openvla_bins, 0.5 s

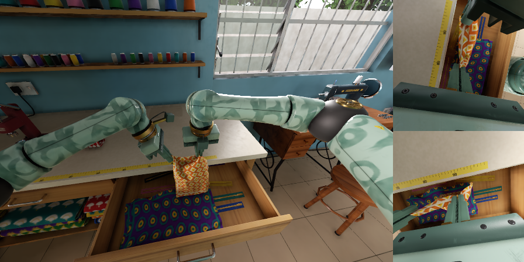R 9 81 487, -4 70 71, 98 -9 15, 2. L -96 96 471, 42 70 58, 17 57 -80, 2. Base. Head -10 35. Camera 587, 0 -82 -57

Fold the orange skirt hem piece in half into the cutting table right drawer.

128 128 128 128 128 128 6 128 128 128 128 128 128 0 128 128 128 128 128
